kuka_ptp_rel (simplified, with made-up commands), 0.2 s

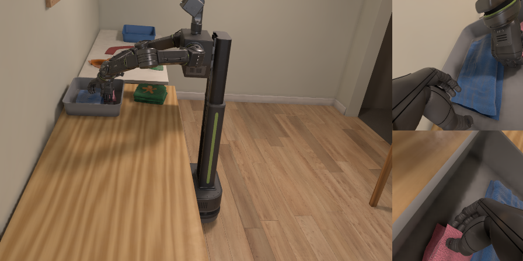R joints 70 16 -89 66 80 -69 -32, 543 -45 30, -5 -43 -90, 11 89 -44, 18, tips 13 24 105, 18 54 105, 3 55 105, -10 55 102, -24 56 92. L joints 99 39 -122 89 88 -25 15, 603 135 132, 3 -3 -100, -77 64 -4, 44, tips 13 -11 104, 18 -68 105, 3 -68 105, -11 -68 102, -24 -70 92. Torso joints 743. Base. Camera 335 2164 964, -14 -88 -46, -99 11 10

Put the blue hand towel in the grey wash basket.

R: PTP_REL {A1 -0.61, A2 0.85, A3 0.49, A4 0.70, A5 0.17, A6 1.09, A7 -0.15}
R: GRIP(17.3)
L: GRIP(44.7)
